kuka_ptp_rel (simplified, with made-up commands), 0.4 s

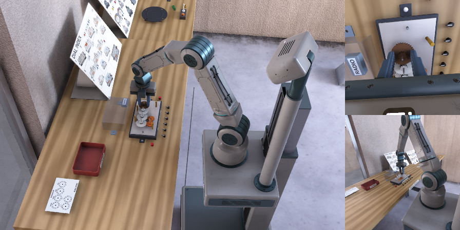R joints 21 23 -13 114 7 45 -123, 443 -234 67, -1 0 -100, -100 8 1, 30. Torso joints 486. Base. Camera 309 1080 1489, 0 -66 -75, -100 -2 2

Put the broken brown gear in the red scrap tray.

PTP_REL {A1 0.02, A2 0.01, A3 0.02, A4 0.01, A5 0.01, A6 -0.05, A7 -0.03}
GRIP(0.0)
